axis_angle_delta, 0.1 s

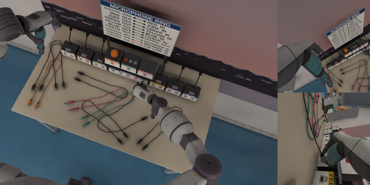R 781 -101 44, 71 13 -69, -3 99 15, 2, tips 19 42 153, 24 74 155, 9 56 79. L 631 298 595, 0 0 -100, -100 0 0, 119, tips 22 14 152, 30 -130 154, 6 -130 154. Base. Camera 218 -181 1477, 34 5 -94, 34 -94 7

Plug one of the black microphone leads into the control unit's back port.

right position: 0.9 0.1 0.1; rotation: -0.53 0.65 -0.54 0.1; gripper: 0.0; thumb: 0.2 0.7 -0.2; index: 0.1 -0.7 -0.2; middle: 0.0 0.0 0.0
left position: 0.0 0.0 0.0
base: 0.0 0.0 0.0
